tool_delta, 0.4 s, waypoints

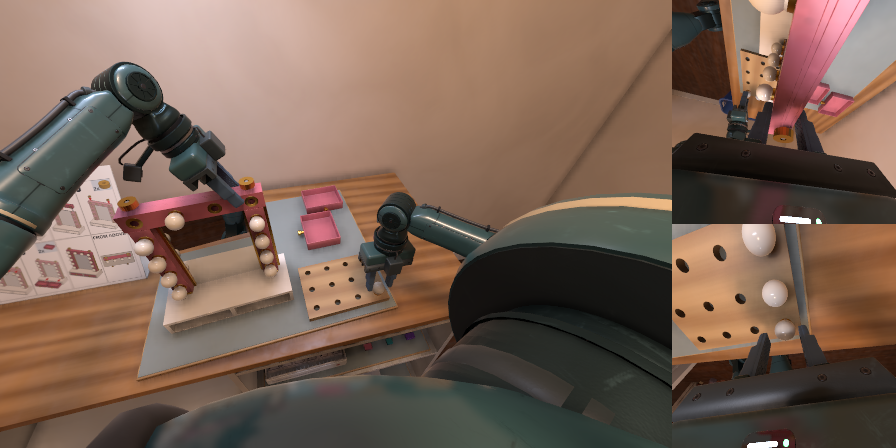R 104 540 356, -6 99 -11, 96 9 27, 41. L -191 306 400, 40 90 13, -31 0 95, 31. Base. Head -35 44. Camera 604, 0 69 72, 100 0 0

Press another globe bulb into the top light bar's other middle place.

R502502517500500500459 L503499514501500500469 B500500500
